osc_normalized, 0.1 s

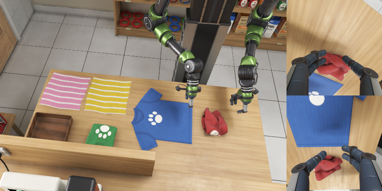R 312 -80 133, 0 6 -100, -100 -2 0, 38, tips 0 -28 146, 12 27 147, -12 27 147. L 319 187 122, 1 -5 -100, 93 36 -1, 40, tips 0 30 145, 12 -28 146, -12 -28 147. Base. Camera 1114 -333 1356, -56 0 -83, -6 100 4

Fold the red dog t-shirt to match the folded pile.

[-0.001, 0.010, -0.014, 0.005, -0.001, 0.019, 0.38, 0.000, 0.000, 0.000, 0.000, 0.000, 0.000, 0.000, 0.000, 0.000, -0.011, 0.008, 0.006, -0.003, -0.008, -0.051, 0.36, 0.000, 0.000, 0.000, 0.000, 0.000, 0.000, 0.000, 0.000, 0.000, 0.000, 0.000, 0.000]
